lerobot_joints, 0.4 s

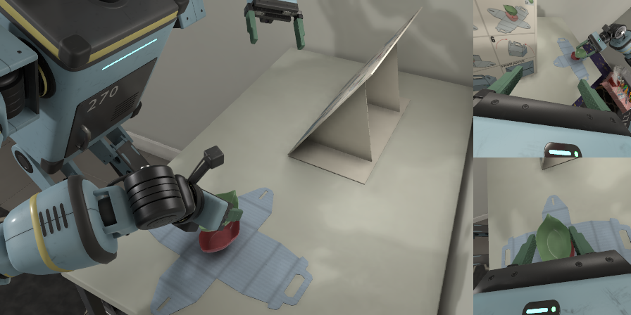R joints 97 56 -64 109 -71 65 -42, 497 -158 906, 3 70 -71, 100 -5 -1, 64. L joints 44 126 -8 140 -16 18 -34, 414 228 1060, 51 -66 -55, -66 -71 25, 110. Torso joints 346. Base. Camera 783 -577 1443, -39 66 -64, 86 51 0
{"right_j1.pos": 97.4, "right_j2.pos": 56.3, "right_j3.pos": -63.5, "right_j4.pos": 109.1, "right_j5.pos": -71.3, "right_j6.pos": 65.3, "right_j7.pos": -42.2, "right_grip.pos": 58, "left_j1.pos": 44.3, "left_j2.pos": 125.9, "left_j3.pos": -7.6, "left_j4.pos": 139.9, "left_j5.pos": -16.2, "left_j6.pos": 17.6, "left_j7.pos": -33.9, "left_grip.pos": 100, "t1.pos": 346.1, "forward.pos": 0.0, "left.pos": 0.0, "turn_left.pos": 0.0}

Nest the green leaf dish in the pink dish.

{"right_j1.pos": 96.8, "right_j2.pos": 57.7, "right_j3.pos": -62.9, "right_j4.pos": 107.8, "right_j5.pos": -70.3, "right_j6.pos": 65.9, "right_j7.pos": -44.0, "right_grip.pos": 55, "left_j1.pos": 44.3, "left_j2.pos": 125.9, "left_j3.pos": -7.6, "left_j4.pos": 139.9, "left_j5.pos": -16.2, "left_j6.pos": 17.6, "left_j7.pos": -33.9, "left_grip.pos": 100, "t1.pos": 345.9, "forward.pos": -0.1, "left.pos": 0.2, "turn_left.pos": 0.0}
